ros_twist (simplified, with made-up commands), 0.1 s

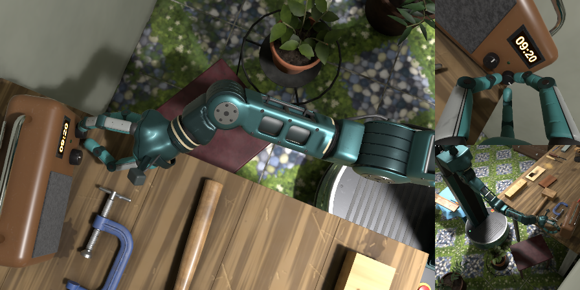R 811 173 58, 95 22 -22, 29 -90 34, 26, tips 0 -20 151, 18 11 152, -19 11 153. Camera 571 227 822, 4 -15 -99, -92 -38 2

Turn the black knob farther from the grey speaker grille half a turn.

twist: {linear: {x: 0.000, y: 0.000, z: 0.000}, angular: {x: -1.41, y: -0.35, z: 0.33}}
gripper: {position: 0.030}
thumb: {thumb_x: 0.000, thumb_y: -0.016, thumb_z: 0.011}
index: {index_x: 0.018, index_y: 0.007, index_z: 0.006}
middle: {middle_x: 0.000, middle_y: 0.000, middle_z: 0.000}
